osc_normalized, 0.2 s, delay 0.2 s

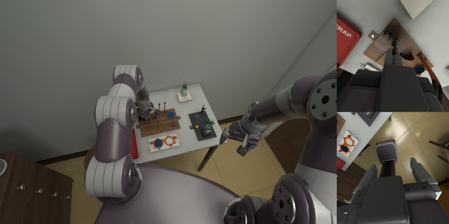R 330 -161 312, 0 0 -100, 0 -100 0, 94. L 481 302 58, 1 0 -100, 91 -41 1, 6. Base. Camera 11 22 932, 53 16 -84, 29 -96 0

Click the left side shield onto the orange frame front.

[-0.001, -0.002, 0.000, 0.000, 0.000, 0.000, -1.00, -0.236, -0.169, 0.007, 0.000, 0.000, 0.000, 1.00, 0.000, 0.000, 0.000]
